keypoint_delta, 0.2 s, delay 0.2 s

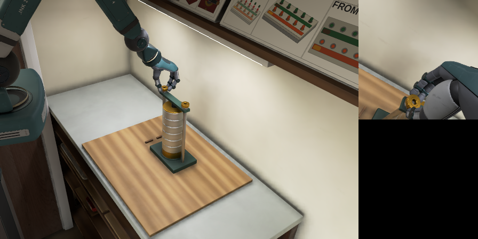R -31 636 1110, -6 100 6, 91 3 42, 18, tips 12 30 124, 24 63 125, 7 62 125. Base. Camera 928, 2 57 82, 100 -3 0

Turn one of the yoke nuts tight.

R503503479507495551481495528t509530487i498487495m499486494 B500500500
